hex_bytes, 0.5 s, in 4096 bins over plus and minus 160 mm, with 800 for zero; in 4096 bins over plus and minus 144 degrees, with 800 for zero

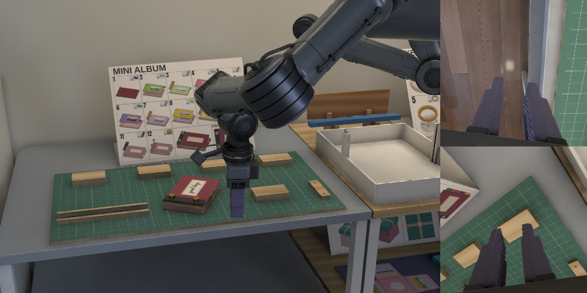R 203 511 1641, -17 99 4, 95 17 -24, 22. L 33 624 1176, 0 100 0, -2 0 100, 26. Base. Camera 702, 0 37 93, 100 1 0

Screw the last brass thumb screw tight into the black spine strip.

done
